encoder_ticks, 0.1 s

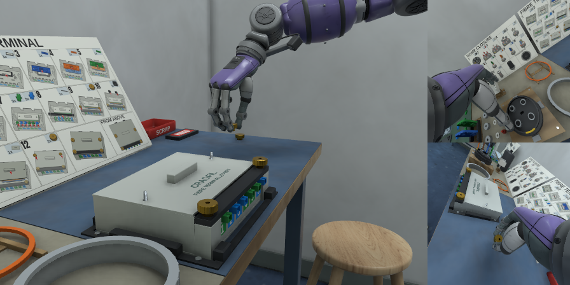R joints 45 62 -47 88 98 -54 -58, 438 -293 89, 0 0 -100, 45 89 0, 15, tips 14 33 124, 23 61 125, 6 64 125, -10 43 56. L joints 64 91 -57 125 61 -54 43, 411 353 255, 0 0 -100, -100 0 0, 96, tips 15 12 123, 21 -106 124, 4 -106 125, -13 -107 122. Torso joints 512. Base. Camera 156 400 245, 41 -88 -25, -91 -42 -1
2562,2753,1517,3051,3159,1432,1389,15,14,33,124,23,61,125,6,64,125,-10,43,56,2775,3078,1395,3465,2747,1428,2542,96,15,12,123,21,-106,124,4,-106,125,-13,-107,122,512,0,0,2048

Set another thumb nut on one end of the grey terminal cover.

2597,2714,1509,3024,3170,1350,1298,0,15,43,121,23,57,124,6,58,123,-10,43,56,2775,3078,1395,3465,2747,1428,2542,96,15,12,123,21,-106,124,4,-106,125,-13,-107,122,512,0,0,2048
